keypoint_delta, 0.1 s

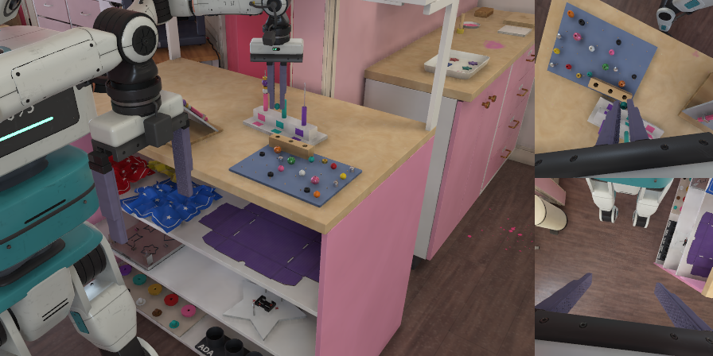R -174 430 613, 0 100 0, 55 0 84, 128. L 19 524 1224, 0 100 -1, -100 0 9, 14. Base. Camera 665, -1 52 85, 100 1 0

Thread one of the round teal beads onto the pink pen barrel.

R500500500 L491480546504499501495499501
